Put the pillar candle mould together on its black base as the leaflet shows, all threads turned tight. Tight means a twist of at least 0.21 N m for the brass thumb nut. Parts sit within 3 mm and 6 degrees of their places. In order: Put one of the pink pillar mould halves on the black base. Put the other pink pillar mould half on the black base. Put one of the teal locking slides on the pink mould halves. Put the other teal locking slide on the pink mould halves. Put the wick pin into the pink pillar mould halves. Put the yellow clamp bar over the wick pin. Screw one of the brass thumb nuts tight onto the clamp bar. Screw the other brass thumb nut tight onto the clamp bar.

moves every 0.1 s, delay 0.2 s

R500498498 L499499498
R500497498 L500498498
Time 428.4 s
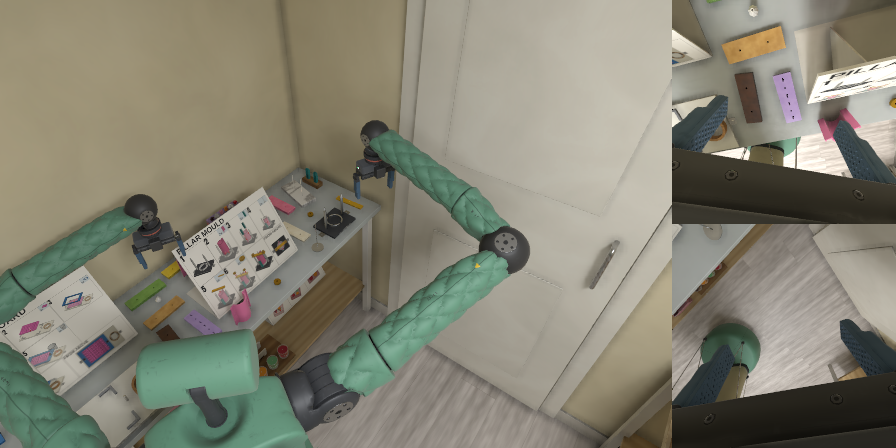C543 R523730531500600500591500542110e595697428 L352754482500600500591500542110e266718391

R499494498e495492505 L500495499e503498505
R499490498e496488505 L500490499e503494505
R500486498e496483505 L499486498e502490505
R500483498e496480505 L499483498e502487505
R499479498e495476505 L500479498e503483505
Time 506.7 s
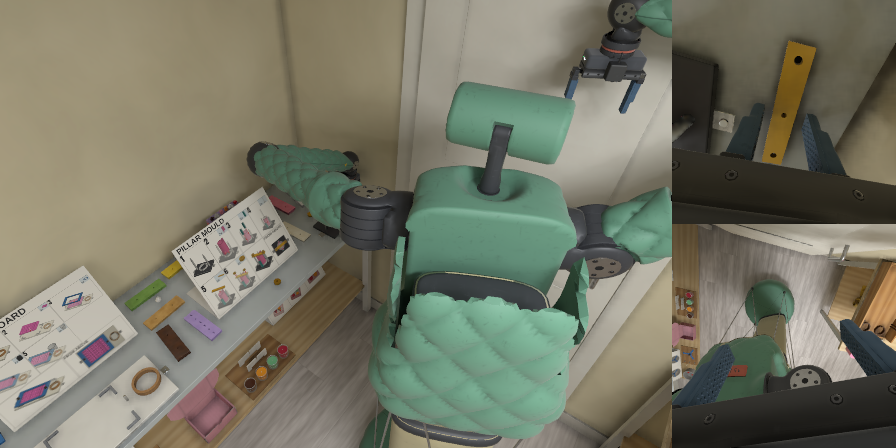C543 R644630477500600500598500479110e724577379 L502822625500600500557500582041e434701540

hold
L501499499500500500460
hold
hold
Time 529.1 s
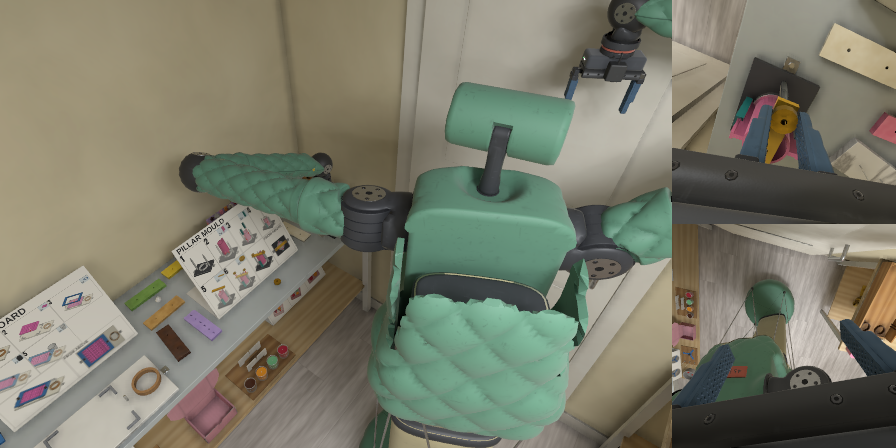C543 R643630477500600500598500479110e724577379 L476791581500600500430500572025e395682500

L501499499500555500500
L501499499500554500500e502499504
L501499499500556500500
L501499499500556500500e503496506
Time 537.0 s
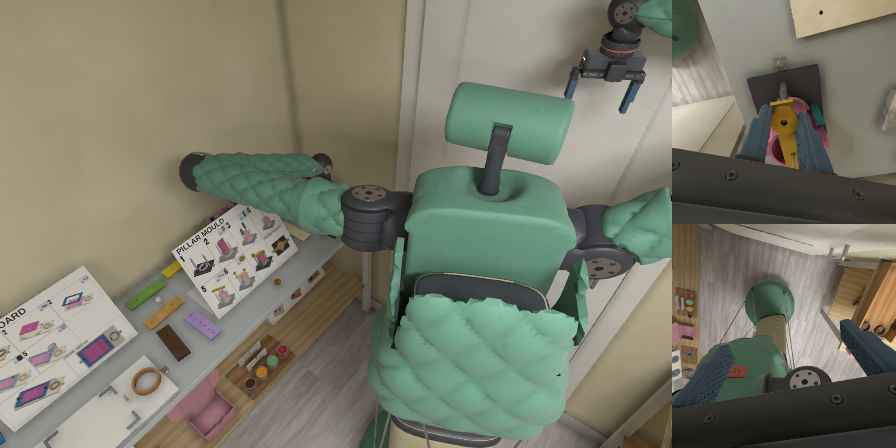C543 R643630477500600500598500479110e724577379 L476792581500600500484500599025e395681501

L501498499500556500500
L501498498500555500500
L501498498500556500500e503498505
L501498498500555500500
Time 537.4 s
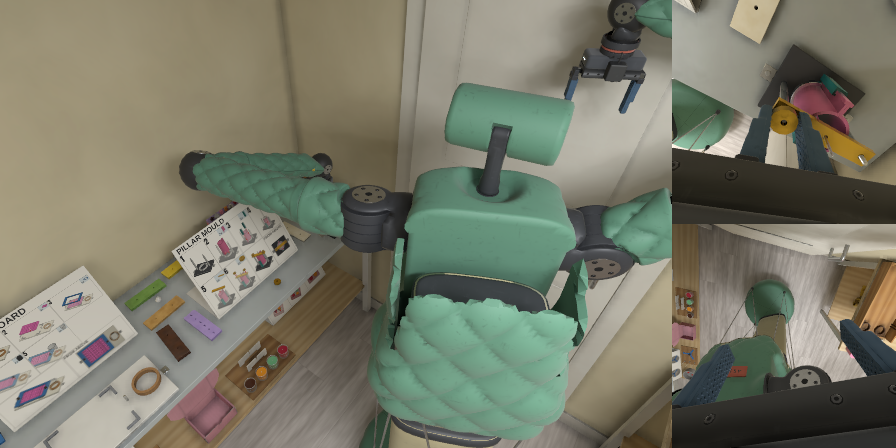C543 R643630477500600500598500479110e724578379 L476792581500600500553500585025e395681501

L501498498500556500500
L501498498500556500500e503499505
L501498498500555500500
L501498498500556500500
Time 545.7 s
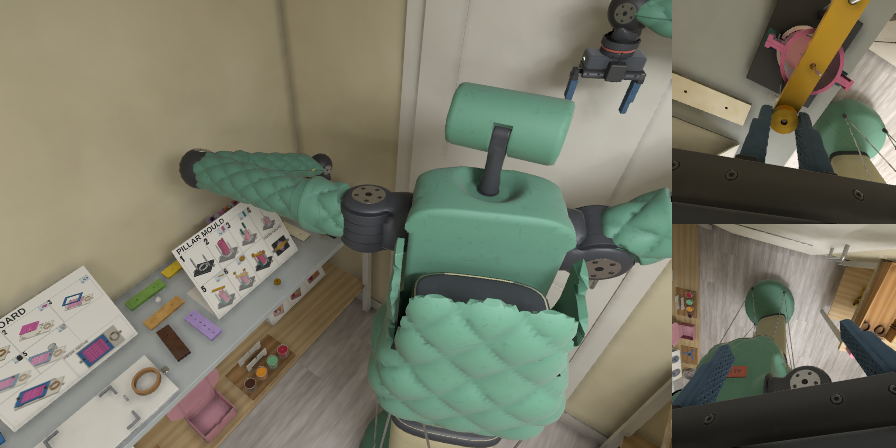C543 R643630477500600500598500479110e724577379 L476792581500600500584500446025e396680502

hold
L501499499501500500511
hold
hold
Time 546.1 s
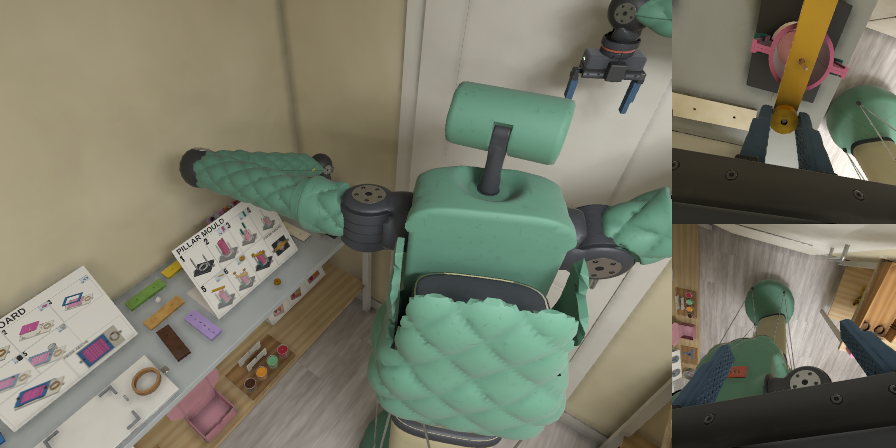C543 R643630477500600500598500479110e724577379 L476792581500600500581500442025e396679502

hold
L501498499500496500500
L501497499500477500500
L501498499500456500500
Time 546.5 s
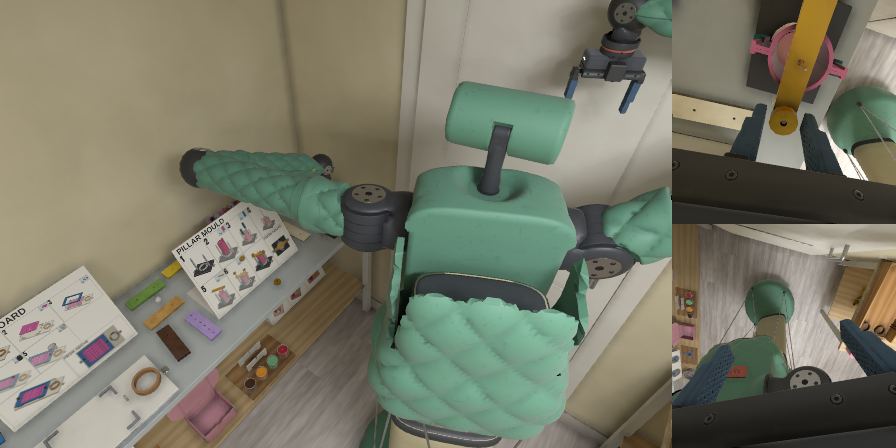C543 R644630477500600500598500479110e724577379 L477792581500600500583500444036e396680502

L500498498500447500500e502502503
L500499498500445500500
L501498499500444500500
L501498499500444500500e502500504
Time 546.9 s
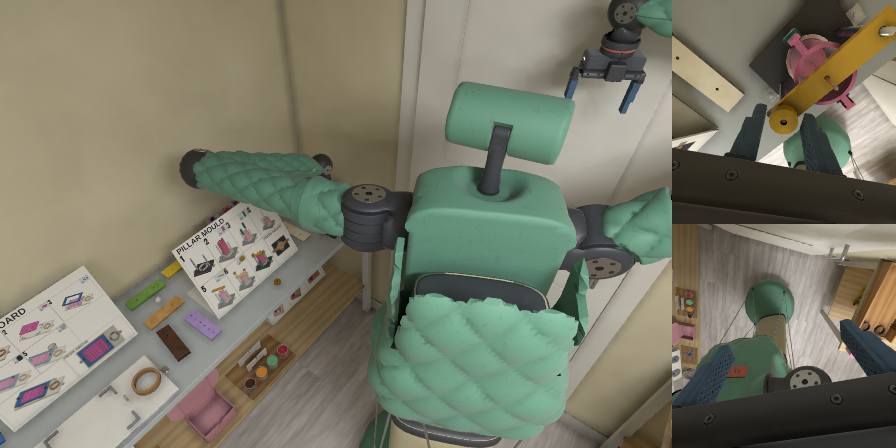C543 R643630477500600500598500479110e724577379 L476792581500600500599500512036e396680502

L501498499500444500500
L501498499500446500500
L500498499500444500500
L500498498500445500500
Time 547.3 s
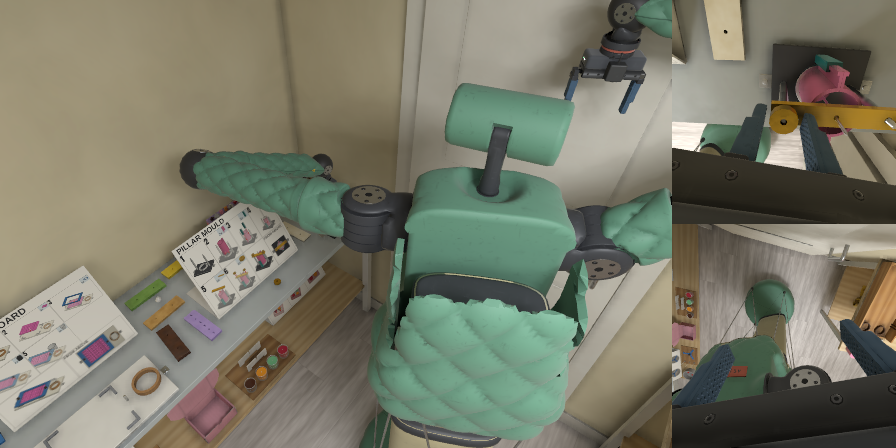C543 R644630477500600500598500479110e724578379 L477792581500600500558500581036e396681502

L501498499500445500500e502502503
L501499499500446500500
L501498499500445500500
L501498498500445500500e502502503
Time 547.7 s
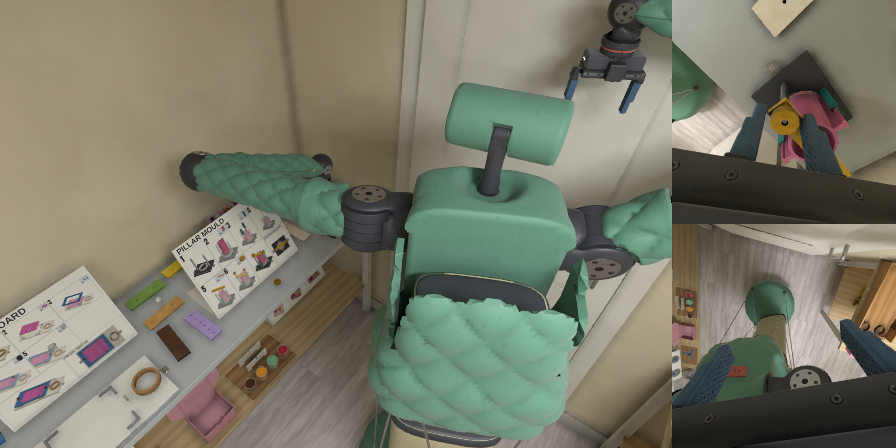C543 R643630477500600500598500479110e724577379 L477792581500600500480500598036e395682501

L501498499501445500500
L501498499501445500500
L500499498500445500500e502502503
L501498499500445500500
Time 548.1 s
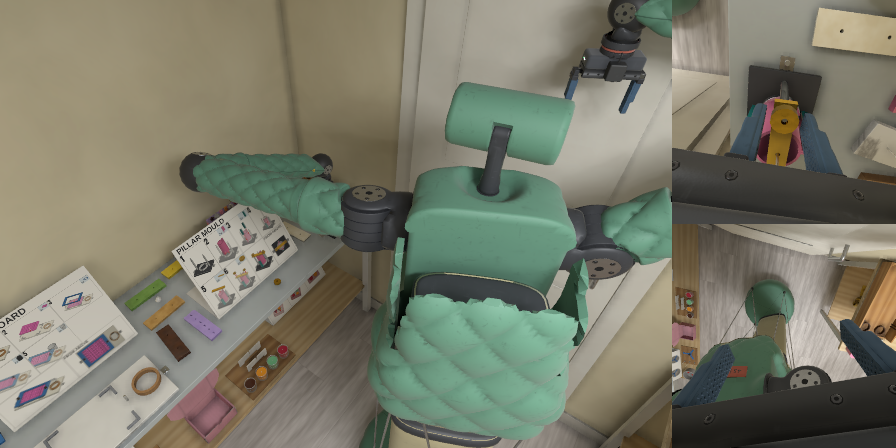C543 R644630477500600500598500479110e724577379 L477792581500600500415500552036e395683500

L501498499500445500500
L501499499500445500500e502503503
L501498499500445500500
L501498499500444500500
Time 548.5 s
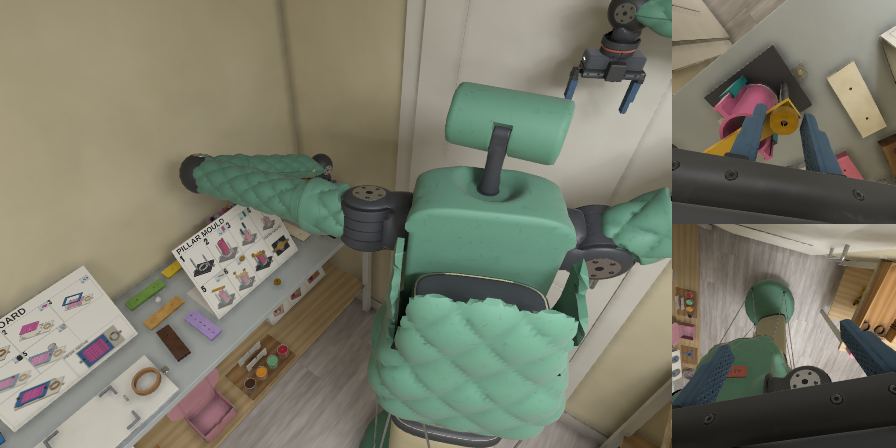C543 R643630477500600500598500479110e724577379 L477792581500600500407500463036e395683500

L500498498500445500500e502502503
L501498499500446500500
L501498499500445500500
L501499499500444500500e502503503
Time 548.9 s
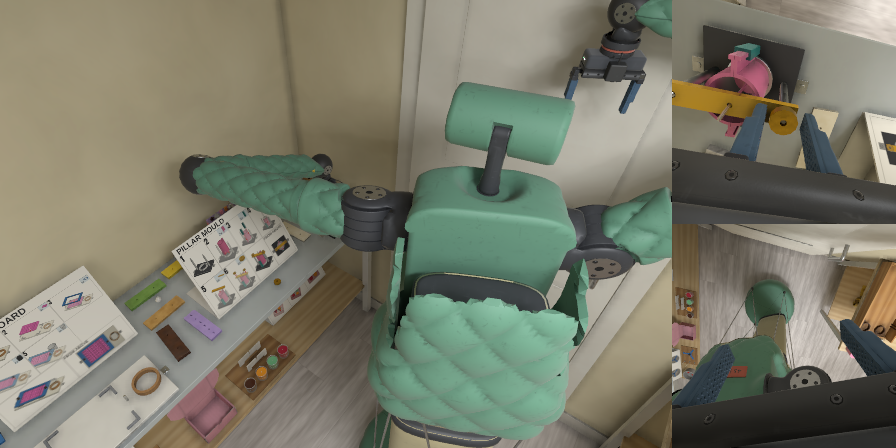C543 R643630477500600500598500479110e724577379 L477792581500600500464500407036e395684500

L500498499500445500500
L501498499500449500500
L501499498500468500500
L501498499500488500500
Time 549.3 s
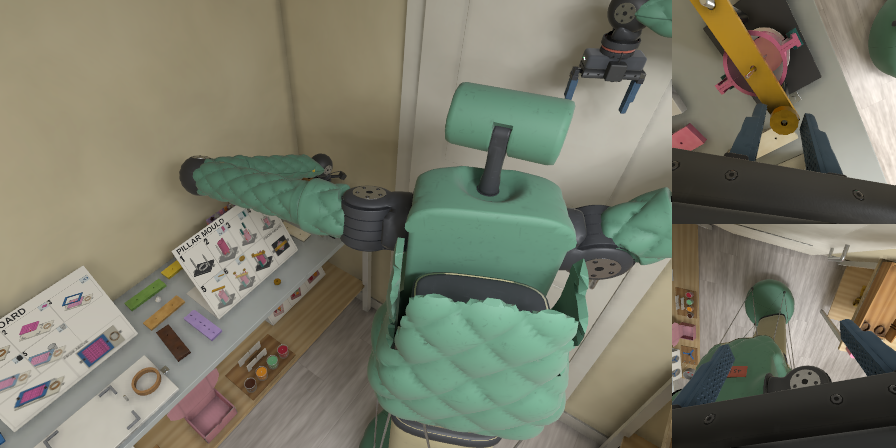C543 R643630477500600500598500479110e724577379 L476792581500600500532500405036e395685499

hold
hold
L501498498500501500464
hold
L501498499500500500500
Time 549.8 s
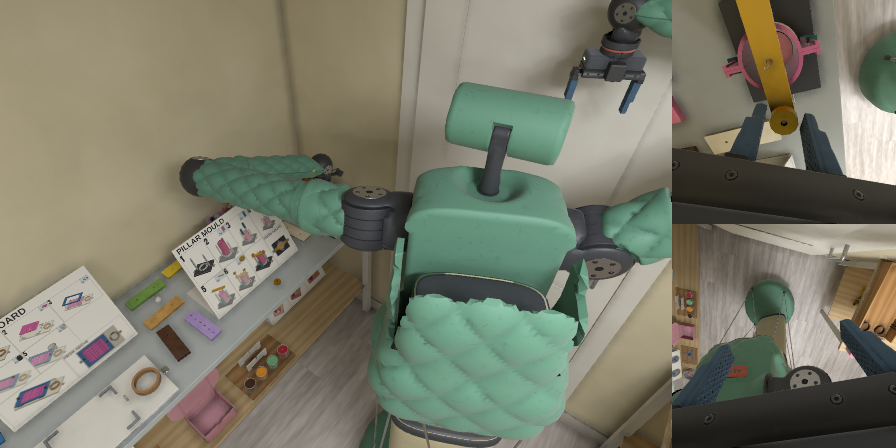C543 R643630477500600500598500479110e724577379 L477792581500600500542500409036e395685499

hold
hold
hold
L501499498500504500500
L501499498500521500500e503499505
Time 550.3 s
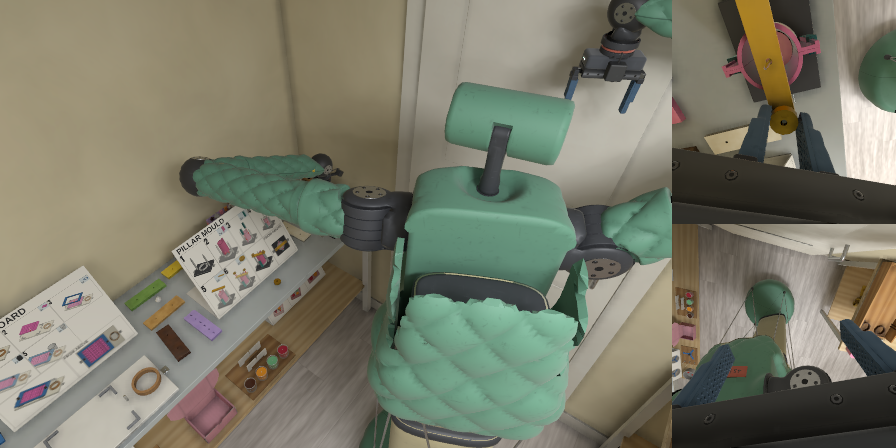C543 R643630477500600500598500479110e724577379 L476792581500600500542500409027e395685499

L501499498500541500500
L501499498500551500500
L501499499500552500500e503498506
L501499499500552500500
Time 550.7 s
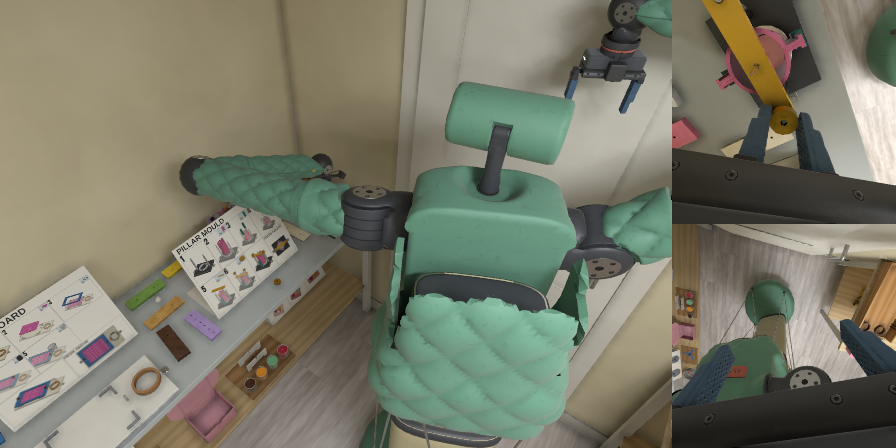C543 R644630477500600500598500479110e725577379 L476792581500600500503500400027e395685500

L501499499501552500500
L500499499501552500500
L500498499501553500500
L500498499501552500500e503498505
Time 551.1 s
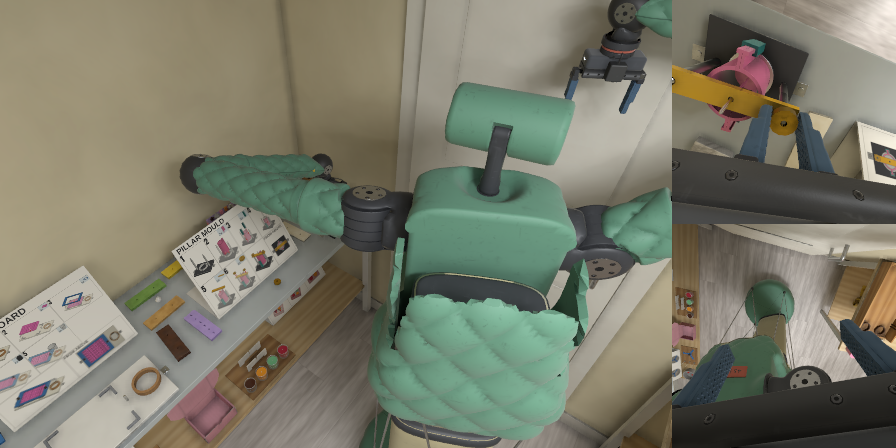C543 R644630477500600500598500479110e724577379 L477792581500600500425500434025e395684500

L501498499500551500500
L501498500500553500500
L501499500500553500500
L501499499501552500500e503498505
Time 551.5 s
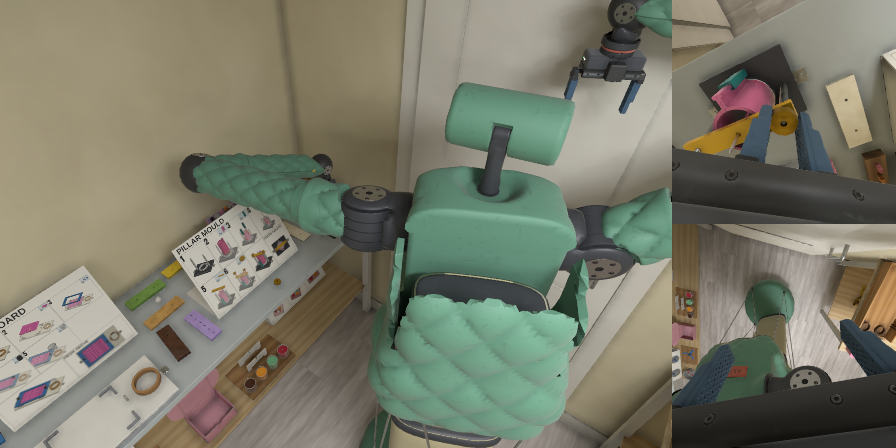C543 R643630477500600500598500479110e724577379 L476792581500600500400500496025e395683500

L501499499501552500500
L501499499500551500500
L502499499500551500500
L502499499500551500500e502499504
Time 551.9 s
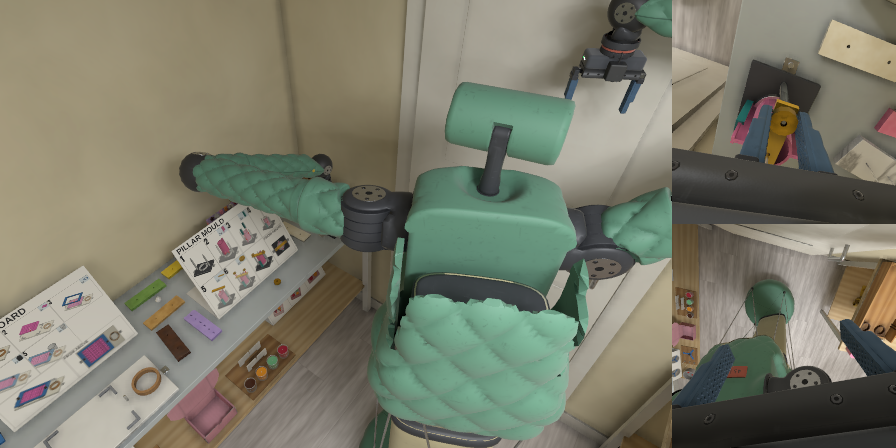C543 R643630477500600500598500479110e724577379 L476792581500600500426500567025e395682501

L502499499500552500500
L502499499500553500500
L502499499500552500500e503497506
L502499498500552500500
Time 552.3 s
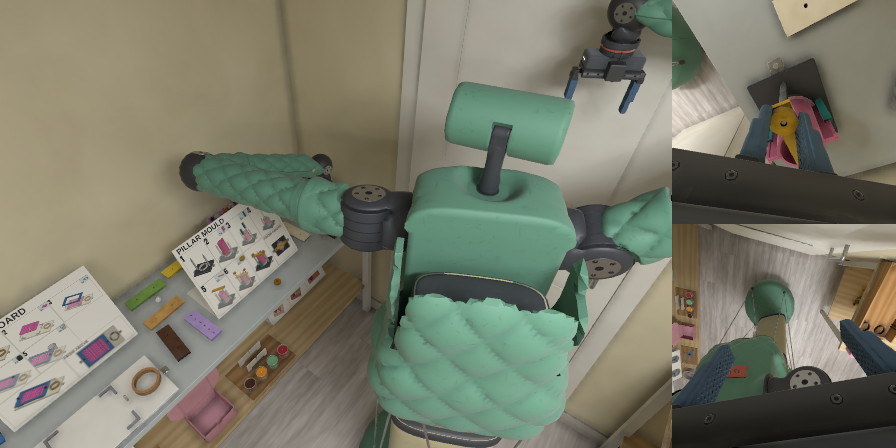C543 R643630477500600500598500479110e725577379 L476792581500600500503500600025e395682501

L502499498500553500500
L502499498500552500500
L502499498500551500500
L502499498500553500500e503499505
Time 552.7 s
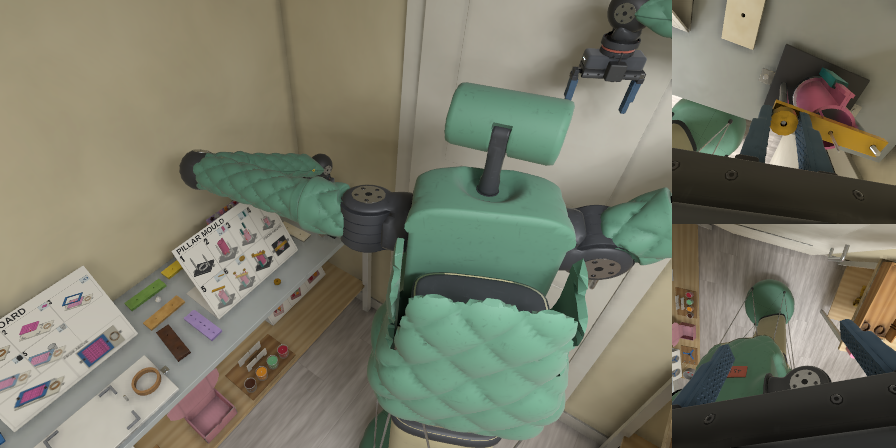C543 R643630477500600500598500479110e724577379 L476792581500600500565500576025e396681502

L502499498500553500500
L501499498500554500500
L501499499500551500500e503497506
L501498499500531500500
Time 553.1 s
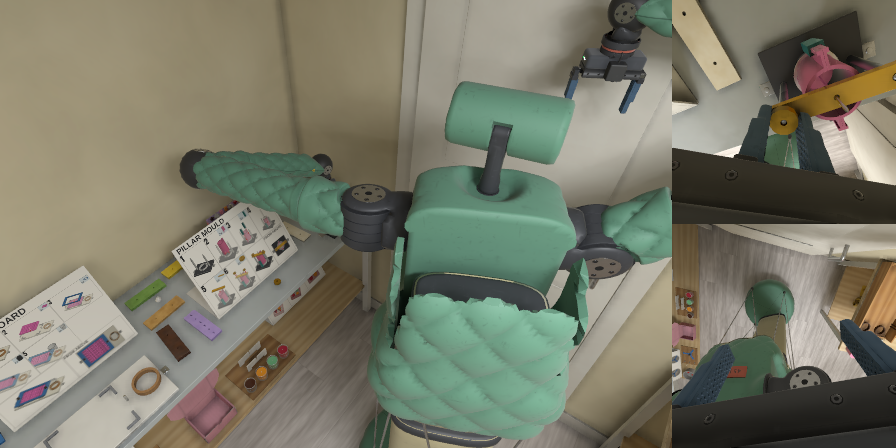C543 R644630477500600500598500479110e725577379 L476792581500600500600500499028e396680502

L501498499500512500500
hold
hold
L501498499501514500500
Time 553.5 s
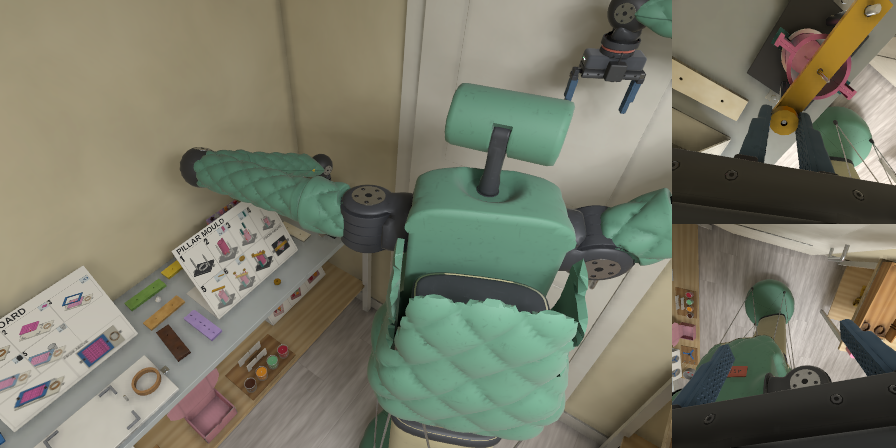C543 R643630477500600500598500479110e724577379 L476792581500600500596500471026e396679502

L501498499501526500500
L501498499500520500500
L501498499500509500500
hold
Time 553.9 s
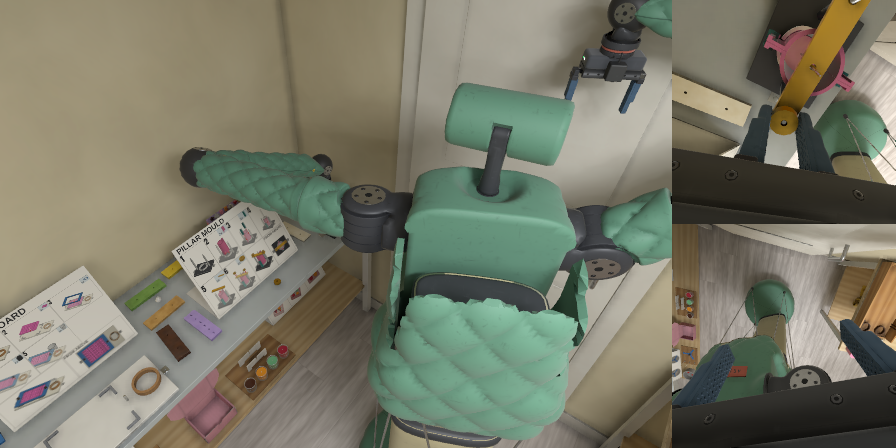C543 R643630477500600500598500479110e724578379 L476792581500600500586500450027e396679502

hold
L501498498500501500516
hold
hold
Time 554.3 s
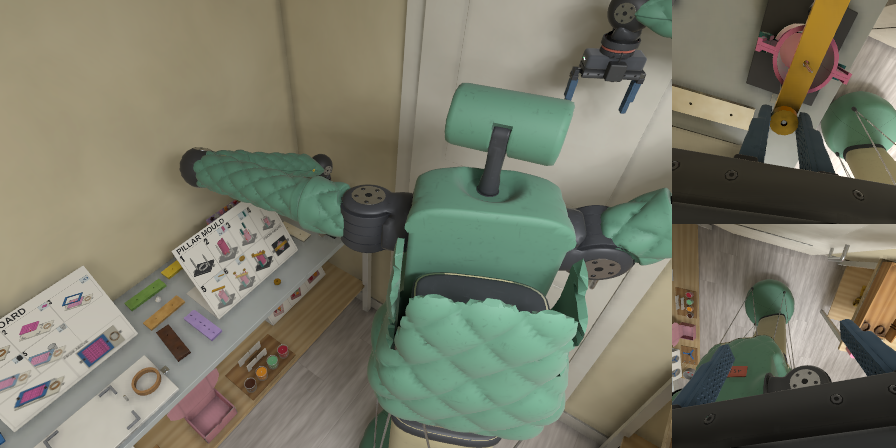C543 R643630477500600500598500479110e724577379 L476792581500600500586500448026e396679502

hold
L500497498500499500500
L498488495500496500500
L494480489500492500500
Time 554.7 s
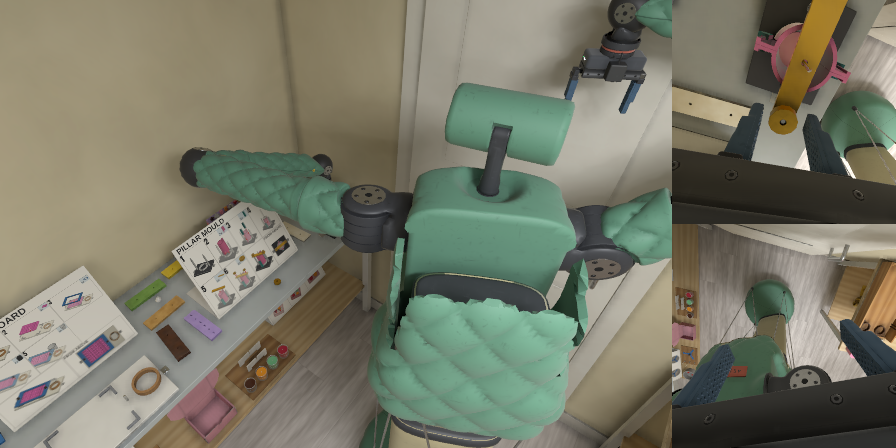C543 R644630477500600500598500479110e724577379 L476792581500600500586500448042e396679502

L486483477500482500500
L478489464500472500500
L474495458500467500500
L473497457500466500500
